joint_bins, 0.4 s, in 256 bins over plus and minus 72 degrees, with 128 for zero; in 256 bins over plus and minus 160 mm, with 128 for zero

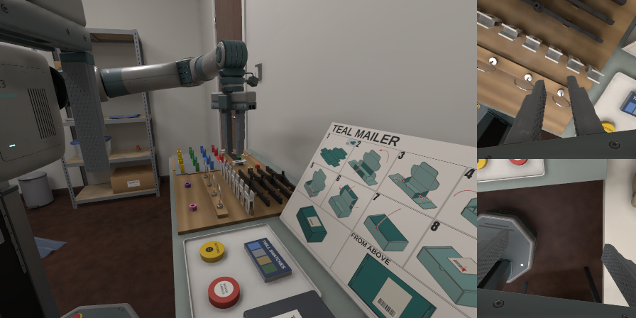R joints -17 128 20 121 122 -71 38, 457 -393 276, 0 0 -100, 0 -100 0, 128. L joints 97 22 -90 90 -83 93 -62, 632 66 184, -1 0 -100, 75 -66 0, 30. Torso joints 708. Base. Camera 612 -589 352, 5 96 -29, 100 -6 -3

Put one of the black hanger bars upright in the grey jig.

128 128 128 128 128 128 128 255 124 133 125 126 124 124 149 59 128 128 128 128
